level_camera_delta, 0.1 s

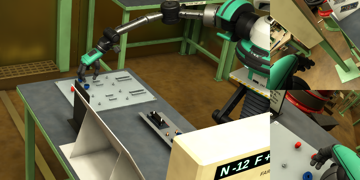R -107 954 1769, 1 100 0, -88 1 -48, 35, tips 15 22 124, 24 72 125, 6 72 125, -10 40 66, -22 39 59. L 700 789 1142, 0 100 0, 78 0 62, 96, tips 15 12 123, 21 -106 124, 4 -106 125, -13 -107 122, -28 -104 102. Base. Camera 1018, 5 49 87, 99 -11 0

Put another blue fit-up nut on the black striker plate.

R495503504500499501501t500500500i500500500m500500500r500500500l500500499 L500500500500500500500 B500500500
